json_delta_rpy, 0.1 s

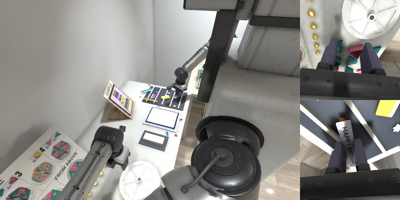R 274 -476 52, 0 0 -100, 90 -43 0, 19. L 354 192 184, 0 0 -100, -100 -6 0, 44. Base. Camera 111 383 763, 32 -67 -67, -92 -40 -4

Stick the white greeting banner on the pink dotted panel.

{"right": {"position": {"x": -3.7, "y": 26.0, "z": -0.3}, "rotation": {"roll": -0.2, "pitch": -0.2, "yaw": 3.6}, "grip": 0.00}}
